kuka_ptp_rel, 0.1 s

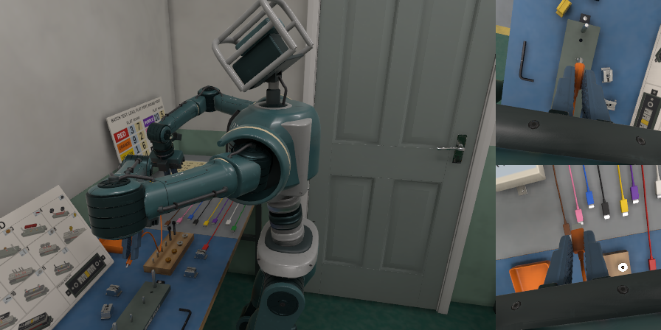R joints 99 30 -105 108 89 -99 -13, 413 -162 205, 0 -37 -93, -100 -1 0, 15. L joints 99 62 -105 134 81 -102 -19, 327 298 206, 0 37 -93, 100 0 0, 10. Torso joints 497. Base. Camera -100 952 711, 19 -91 -36, -98 -20 0

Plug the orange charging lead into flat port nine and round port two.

R: PTP_REL {A1 -0.02, A2 0.01, A3 -0.01, A4 -0.07, A5 -0.02, A6 0.03, A7 -0.08}
R: GRIP(0.0)
L: PTP_REL {A1 -0.01, A2 -0.08, A3 0.00, A4 -0.08, A5 0.02, A6 0.00, A7 -0.01}
L: GRIP(0.0)
SET_base({forward 1.5, left -14.3, turn_left -0.07})
